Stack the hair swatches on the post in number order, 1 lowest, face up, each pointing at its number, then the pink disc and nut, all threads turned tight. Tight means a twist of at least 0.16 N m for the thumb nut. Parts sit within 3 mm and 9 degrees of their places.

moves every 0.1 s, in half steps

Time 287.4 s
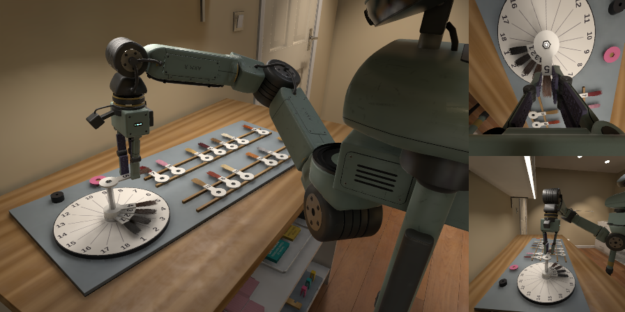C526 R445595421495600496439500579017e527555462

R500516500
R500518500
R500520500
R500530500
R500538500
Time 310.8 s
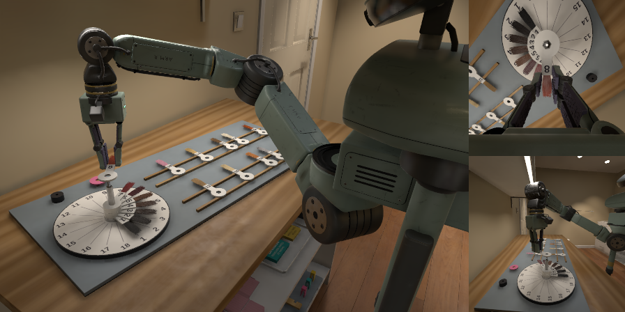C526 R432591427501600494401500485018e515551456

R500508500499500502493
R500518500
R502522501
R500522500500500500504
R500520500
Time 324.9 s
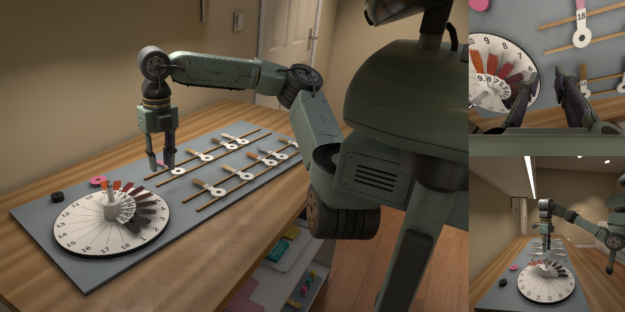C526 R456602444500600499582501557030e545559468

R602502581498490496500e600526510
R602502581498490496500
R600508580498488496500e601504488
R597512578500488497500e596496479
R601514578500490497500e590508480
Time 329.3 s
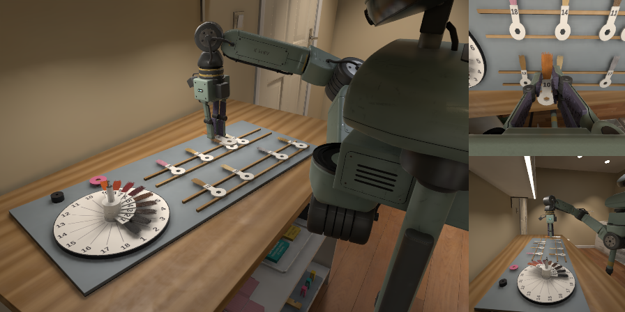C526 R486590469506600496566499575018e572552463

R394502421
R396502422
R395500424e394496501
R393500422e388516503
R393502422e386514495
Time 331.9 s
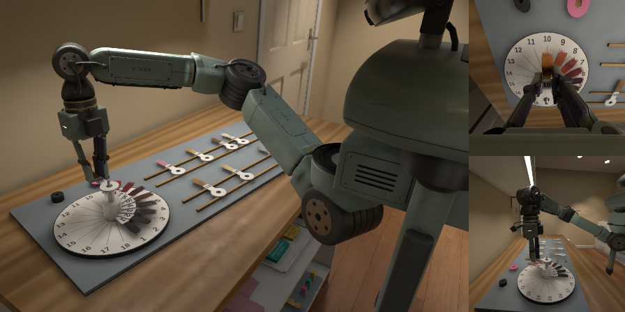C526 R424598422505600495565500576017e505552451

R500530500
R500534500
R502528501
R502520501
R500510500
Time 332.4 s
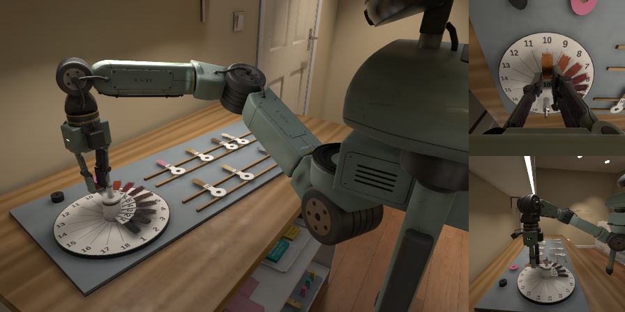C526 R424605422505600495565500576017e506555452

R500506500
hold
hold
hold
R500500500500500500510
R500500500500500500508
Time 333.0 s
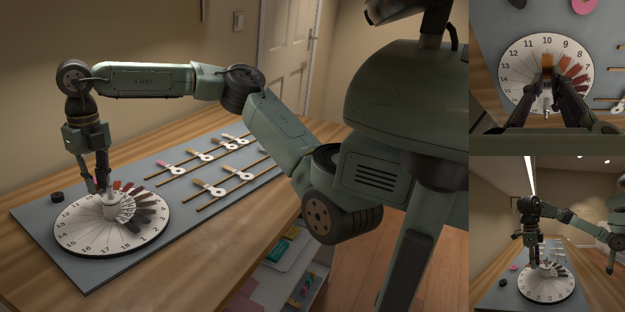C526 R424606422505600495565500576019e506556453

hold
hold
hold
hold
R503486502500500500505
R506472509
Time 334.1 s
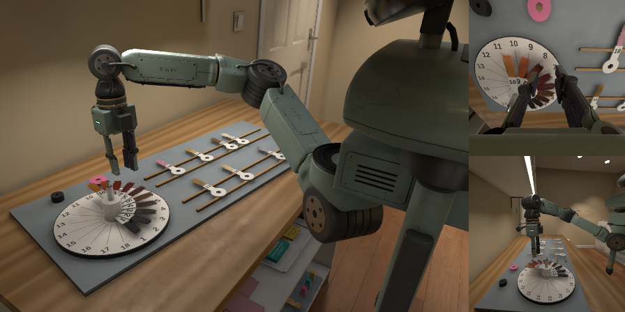C526 R436601440505600495565500576030e519554459

R571500606
R572500607
R574500608
R572502607
R572504607
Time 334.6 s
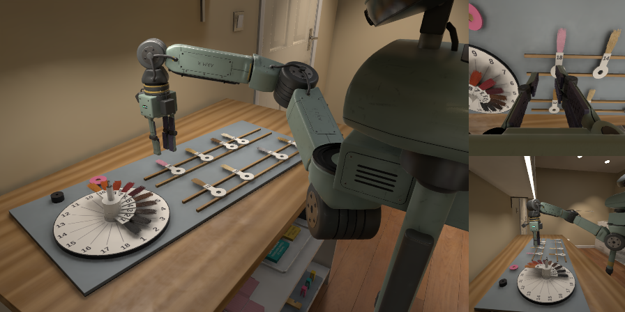C526 R456601469505600495565501576030e539556466

R573510610
R571514606
R572518607
R574520608
R571520606
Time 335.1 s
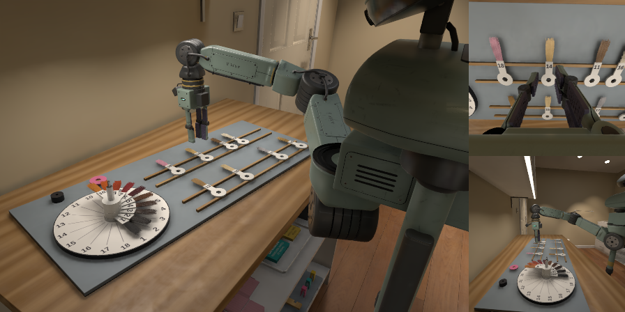C526 R476605499505600495565501576030e554561469

R569520604
R565520596
R554516578
R538512559
R522506534
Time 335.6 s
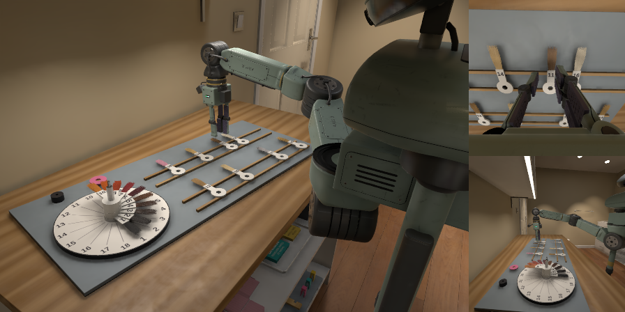C526 R490610520505600495565501576030e558565470

R510502517
hold
hold
hold
hold
R497510500
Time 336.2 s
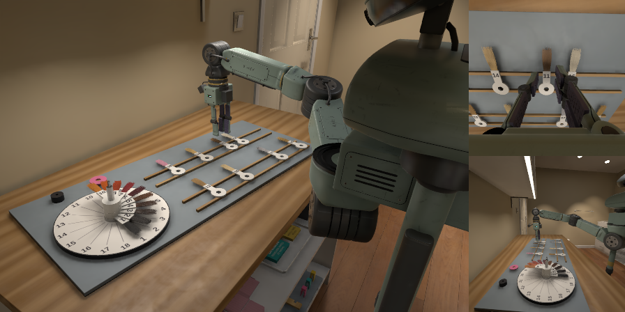C526 R491610521505600496565500576030e558565470

R496520502500502500500
R497530500
R501532498
R501526498
R500520500
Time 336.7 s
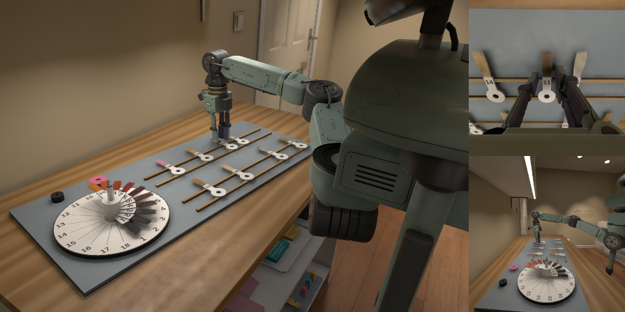C526 R491617521505600495566500575030e559568471

R500512500
R501506498500500500487
hold
hold
hold
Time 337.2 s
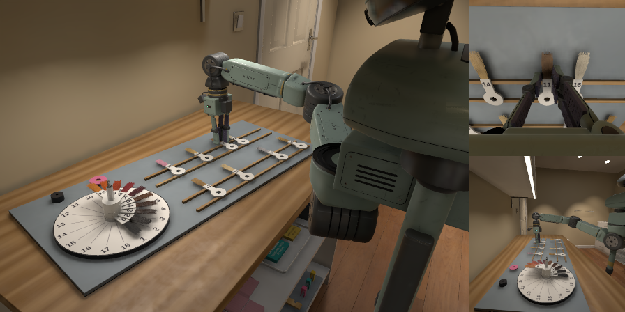C526 R491618521505600496566500575018e560569471

hold
hold
R498484499
R493462492
R480428473500496500500
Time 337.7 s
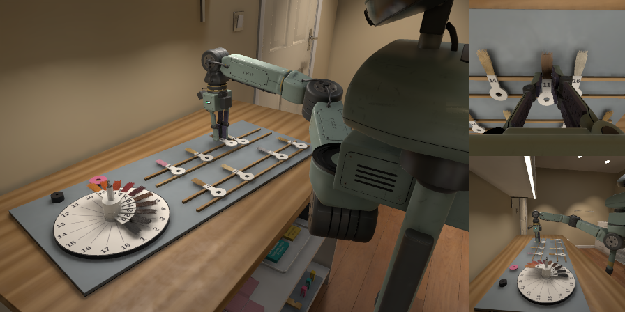C526 R490613520505600495566500575018e559567471

R466404449500494500500
R449398422500492500500
R436410402500490500500
R426440392500490500500
R424472388498490499500
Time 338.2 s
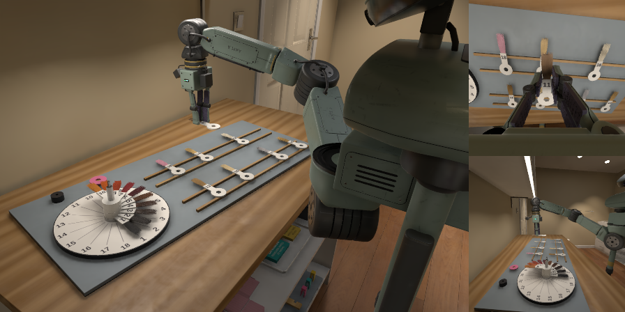C526 R476592499505600497560499580018e552555466

R424492388498490499500e458494496
R424500388498490499500
R424502388497490500500
R426502389499490502500
R424500388499490502500
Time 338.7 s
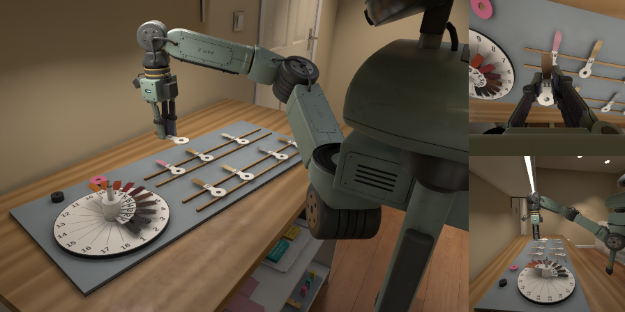C526 R455591469506600497552499585018e539553464

R426500389500490500500
R426500389500490500500
R426500389499490502500
R426500389499490502500
R427500390499490502500
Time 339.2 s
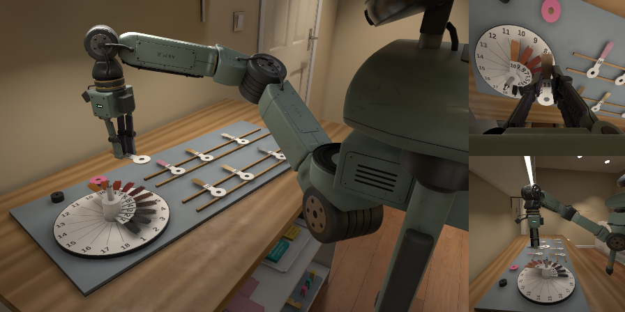C526 R433591435507600498542499591018e517550456

R431500398499490502500
R442500417499490502500
R458500439
R476502465500496500500
R489500484
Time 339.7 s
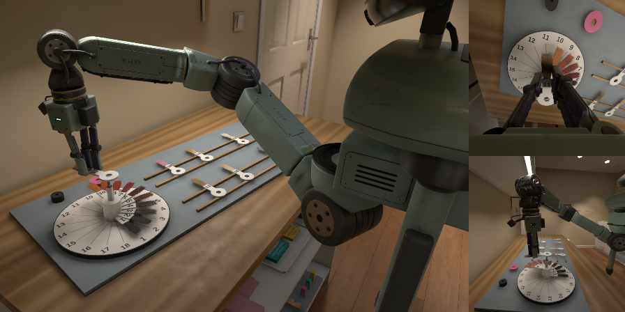C526 R421591418507600498536499593018e501550446

hold
hold
hold
hold
R500510500500500500494
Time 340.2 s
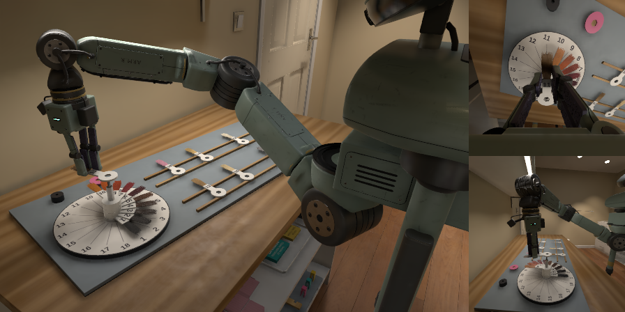C526 R421591418507600498536500593018e501550446

R499518502
R499522502500500500494
R500522500
R500520500
R500518500
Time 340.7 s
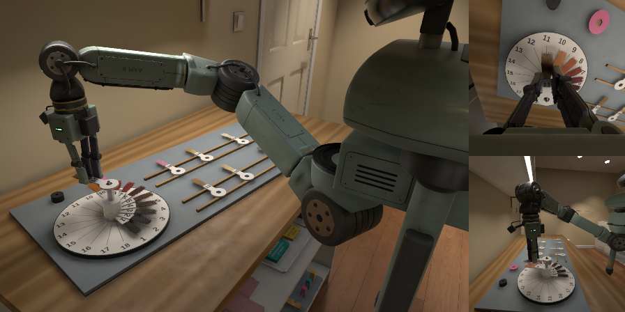C526 R421596418507600498536500593017e501552447

R500518500
R500520500
R501530498
R501534498
R498526499
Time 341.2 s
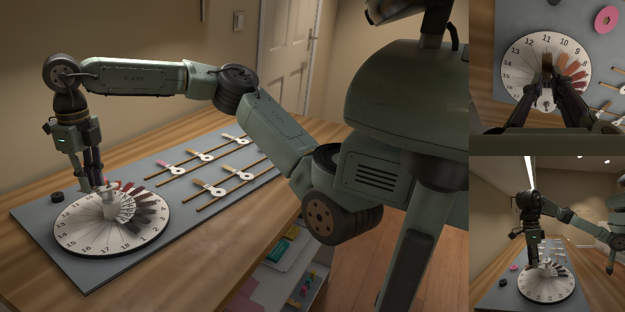C526 R422602418507600498536500593017e501555449

R497520500
R496516502
R496516502
hold
hold
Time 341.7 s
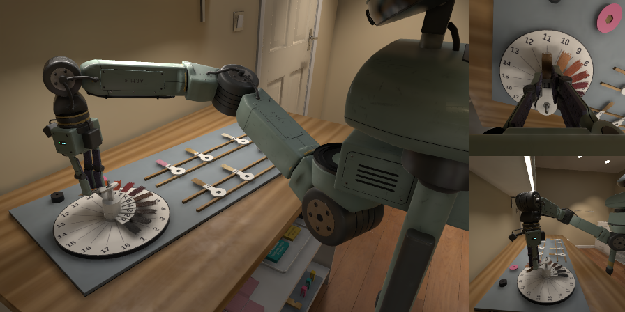C526 R422603417508600498536500593017e501556449

hold
R497504500500500503500
R499498502501500506500
R500494500504500511500
R500492500508500516500
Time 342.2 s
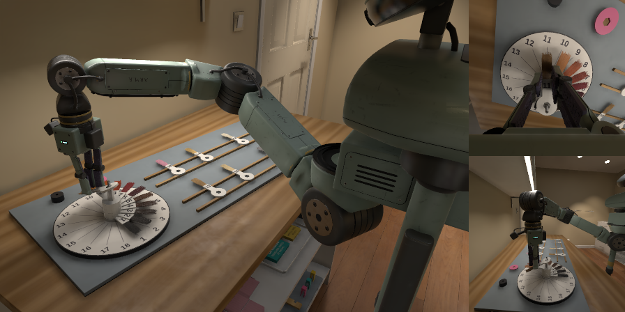C526 R422602417502600500535499594017e503555450

R500490500509500522500e528500519
R500488500509502524500e530516527
R502488501510502527500e527524530
R502488501510500527500e527524528
R501488498509500524500e527512520
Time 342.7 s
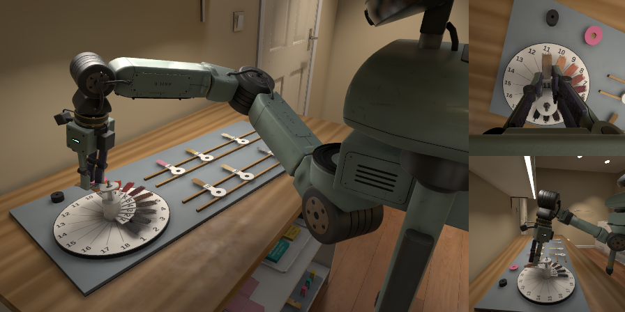C526 R422599417477597509536500593017e511558457

R501490498508500519500e523500512
R502492501505500514500
R502496501503500510500
hold
R500500500
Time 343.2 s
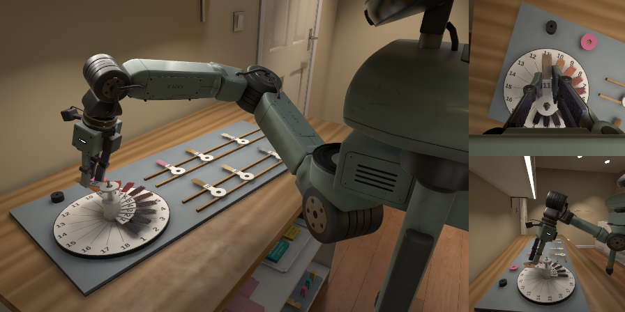C526 R423598417468594513536500593017e515558459

hold
hold
hold
R500498500502500504500
R501498498504500508500
R500502500502500507500
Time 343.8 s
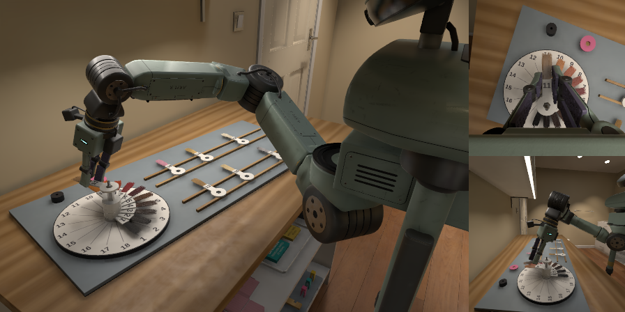C526 R423597417466593514536499593017e516557459

R500508500
R500514500
R500516500
R500518500
R500518500
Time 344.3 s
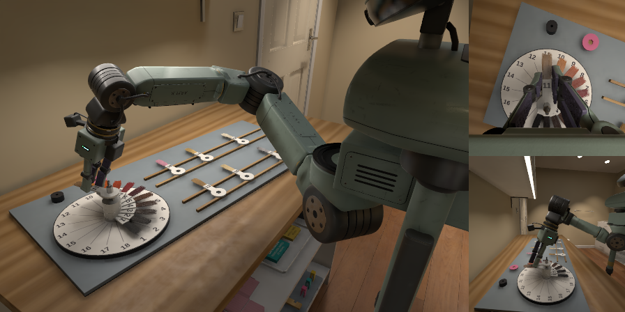C526 R423601417465592514537500593017e517559460

R500514500
R500508500
R500504500
hold
hold
hold
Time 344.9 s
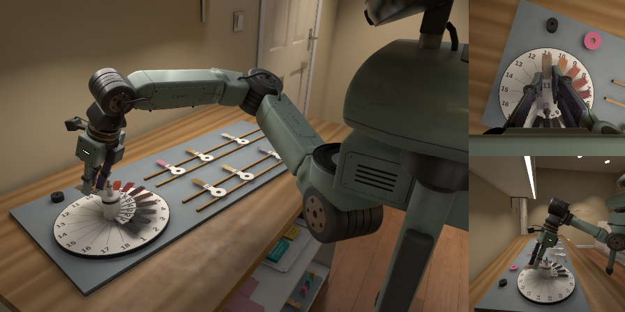C526 R423603417465592514536500593017e517560461

R500500500500500500510
R500500500500500500508
hold
hold
hold
hold
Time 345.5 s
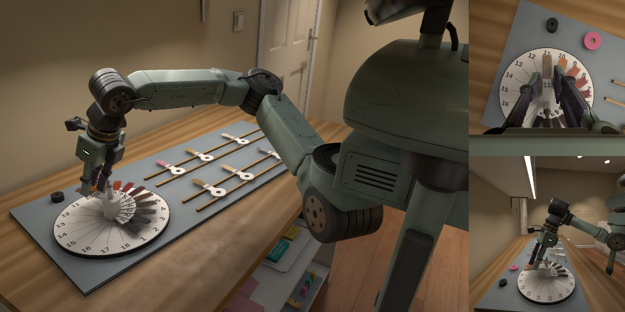C526 R423603417465592514536500593025e517560461

R500484500500500500505
R500464500
R502446501e492502497
R509438504e491508498
R524456515499506494500e508500503
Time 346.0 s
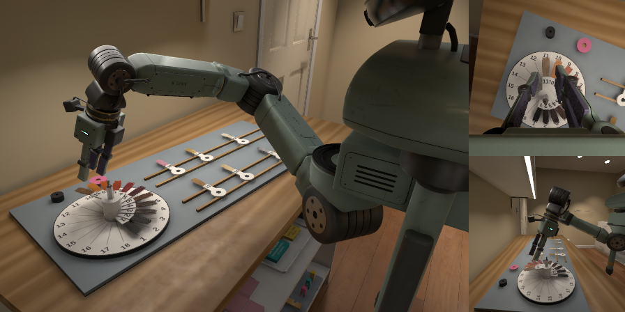C526 R423593418465592514536500593030e516559460

R545478526497510490500
R568494539494512485500
R586502549490514483500
R594508555490516480500e578496523
R600516557488516479500
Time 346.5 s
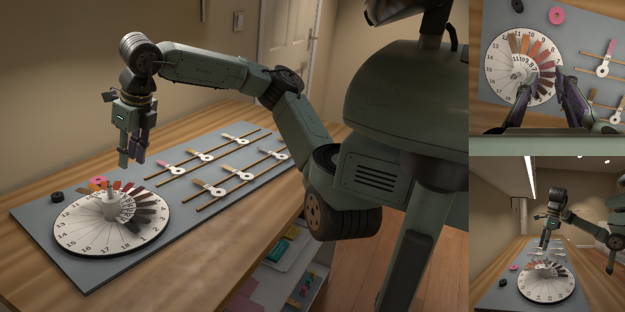C526 R445591430480597511548500588030e530559465

R601528556488516479500
R604542558488516479500
R600552557488516479500e590524517
R598558556487516480500e599506504
R592554551486516482500e594496495
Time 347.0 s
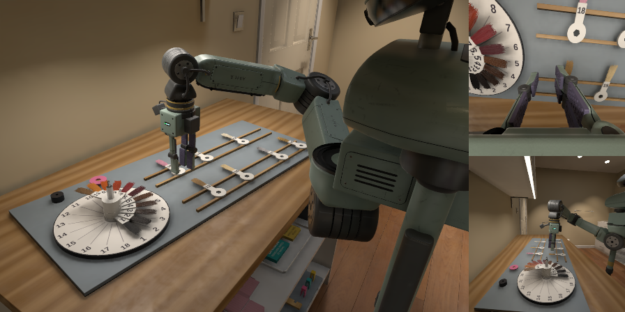C526 R472604445498600501561500580030e554563469

R579546544489514484500e576504495
R554532531493510490500e546514499
R534522518495506494500
R514508508
R505502504
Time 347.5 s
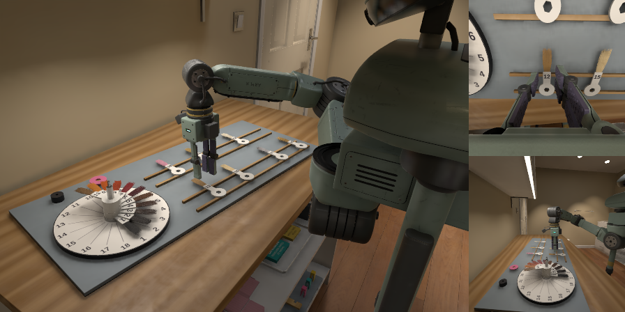C526 R482610451504600495566501575030e567566469

hold
R500500500
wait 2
R499510502
R499520502
R500528500498502499500
R501532498
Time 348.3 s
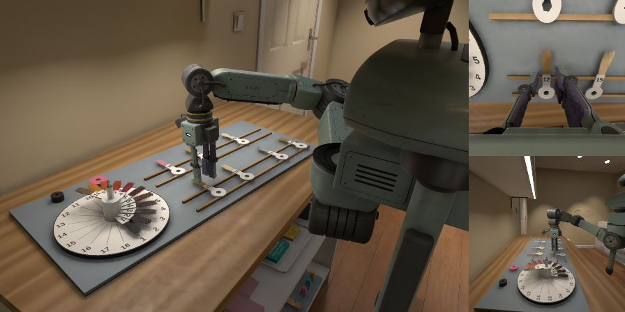C526 R482613452505600495566500575030e567567469

R501528498500500500500
R501520498
R500510500
R500504500500500500487
R500502500
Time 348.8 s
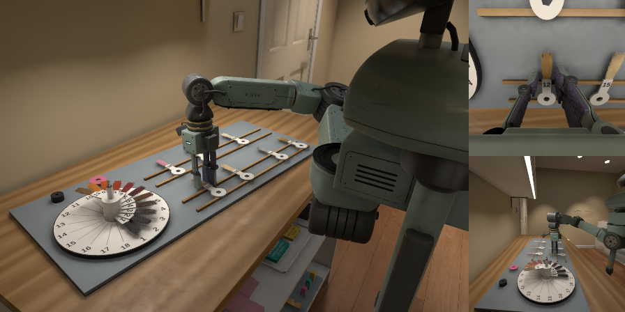C526 R482618451505600495566500575030e567569470

hold
hold
hold
hold
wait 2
R497484498
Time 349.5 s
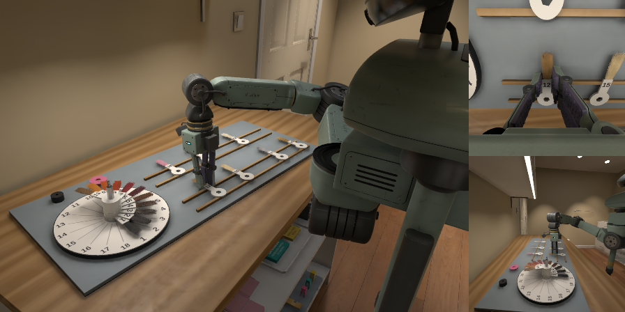C526 R483618451505600495566500575018e567569470

R492462494500496500500
R474430485500490500500
R453406472500482500500
R428400456500474500500
R409412444500470500500
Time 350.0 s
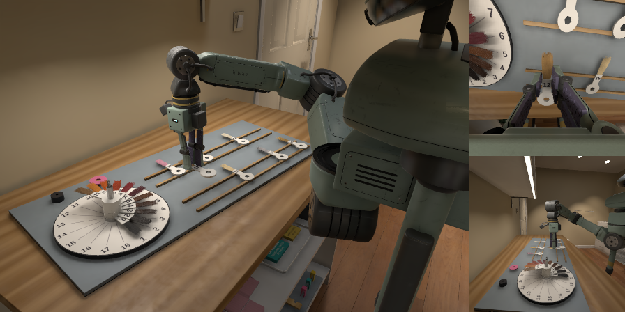C526 R473599445506600496556500583018e555559468

R397440438500468500500
R394470435500468500500
R395492436502470501500
R395498436502470501500
R394500435500468500500
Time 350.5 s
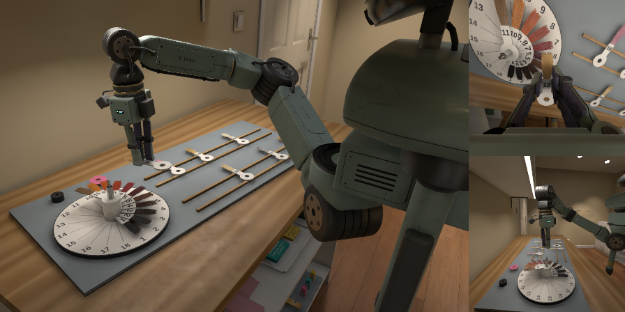C526 R445590428507600498530500595018e522553460

R395502436499468502500
R405504444500468503500
R419502452500472503500
R442502464500478503500
R463502480500486503500
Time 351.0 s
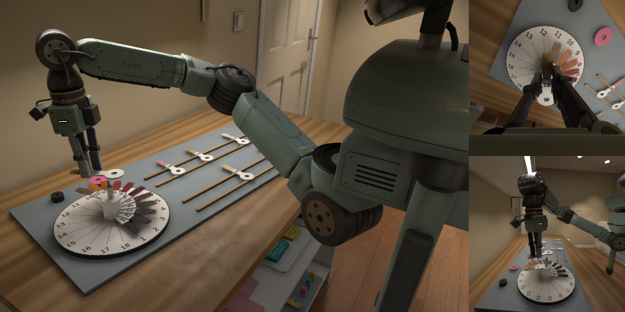C526 R422590414508600499504500600018e498554446

R483504492
R494502498502498501500
hold
hold
hold
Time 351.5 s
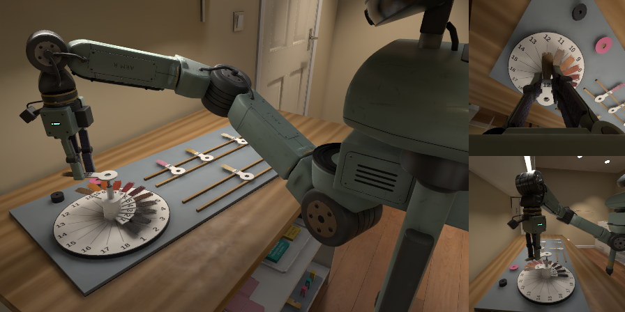C526 R420591413507600500501500600018e496555445

R500510500500500500493
R498518499
R499524502
R500522500499500502504
R500520500
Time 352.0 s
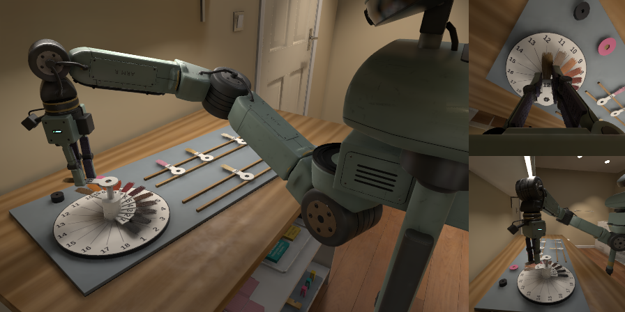C526 R420595413507600500501500600017e497557446

R500516500
R500518500
R500520500
R500524500
R499528502
